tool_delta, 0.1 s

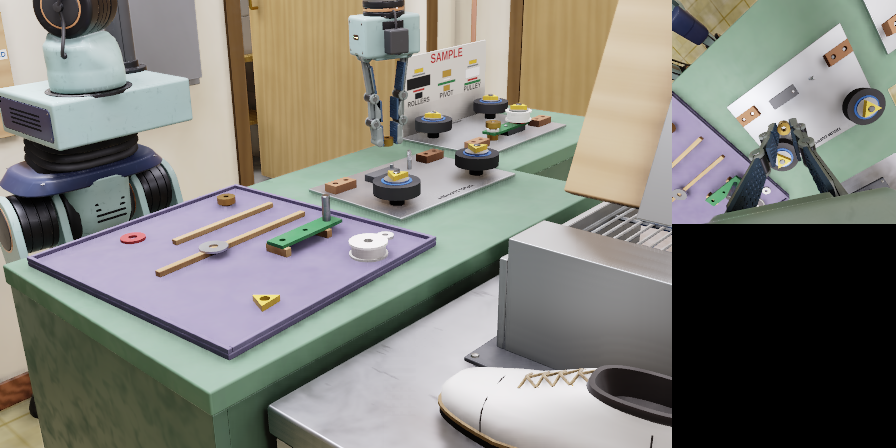R 69 317 1224, 1 100 -1, 92 -1 40, 21. Base. Camera 417, -1 36 93, 100 4 0

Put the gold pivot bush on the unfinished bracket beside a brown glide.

R533540500499500499494
